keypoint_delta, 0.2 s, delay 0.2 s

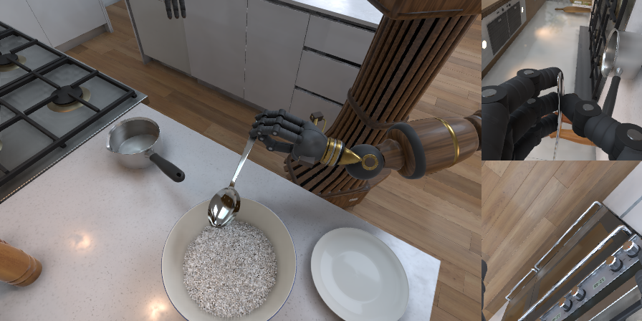R -220 403 999, 0 100 0, 20 0 -98, 126, tips 0 -75 145, 23 74 147, 0 74 147, -23 74 147. L 49 421 415, -95 -10 31, -8 99 7, 0, tips 0 7 143, 23 -8 147, 0 -7 146, -23 -6 146. Camera 598, 2 79 61, 100 -2 0

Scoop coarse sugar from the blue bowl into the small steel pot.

R500500500 L501484487493486472494488466t500474483i500520490m500517491r500518491
